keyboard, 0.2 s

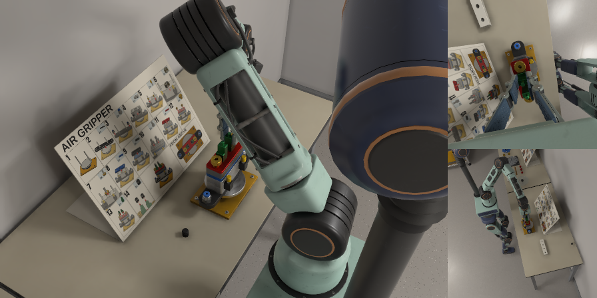R 28 857 880, 0 100 0, 87 0 -49, 20. Base. Camera 1054, 1 72 69, 100 -1 0

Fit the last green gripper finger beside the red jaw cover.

> z11
